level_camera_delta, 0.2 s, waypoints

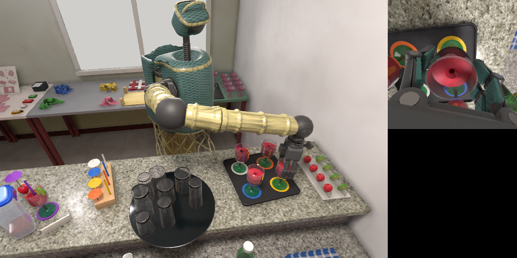R 386 736 653, 0 100 0, -15 0 -99, 70. Base. Camera 1954, -2 61 79, 100 2 0

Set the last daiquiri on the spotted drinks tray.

R500502500501501500524 B501500499
